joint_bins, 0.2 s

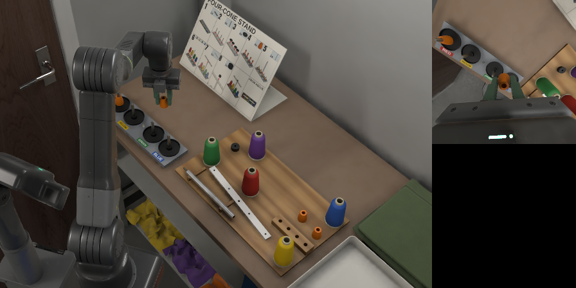R joints -9 37 75 0 68 -2, 603 18 165, 0 0 -100, 19 -98 0, 27. Torso joints 418. Base. Camera -595 -490 1469, 63 18 -76, 28 -96 1

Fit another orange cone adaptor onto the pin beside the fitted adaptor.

112 134 118 129 132 132 53 128 128 128 128
